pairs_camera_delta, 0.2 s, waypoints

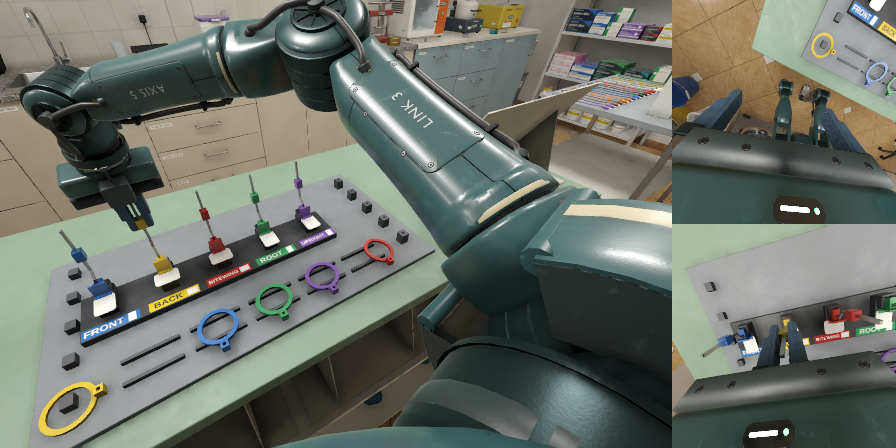R -328 -6 495, -11 64 76, 84 -35 42, 12. L -378 126 130, 0 77 64, 73 -44 52, 110. Base. Head -43 40. Camera 465, 0 -77 -64

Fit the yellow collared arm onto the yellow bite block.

R: position x=-1 y=+4 z=+3 rotation rx=-0.2 ry=-0.3 rz=-0.5 grip=-12 | L: position x=+0 y=+0 z=+0 | base forward=+0 left=+0 turn_left=+0.0 | head pan=+0.1 tilt=+0.0
